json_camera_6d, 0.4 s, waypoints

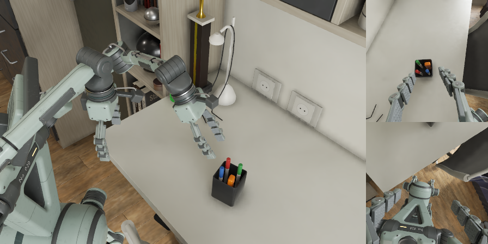R -186 48 901, 0 71 70, -8 70 -71, 116. L 86 61 954, 47 76 44, -42 63 -65, 60. Camera 1786, 0 -71 -70
{"right": {"position": [-0.186, 0.048, 0.901], "rotation": [0.997, 0.057, -0.054, -0.079, 0.701, -0.709], "gripper": 0.116}, "left": {"position": [0.086, 0.061, 0.954], "rotation": [0.775, -0.128, -0.618, -0.417, 0.632, -0.653], "gripper": 0.060}}

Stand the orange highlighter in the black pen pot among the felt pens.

{"done": true}
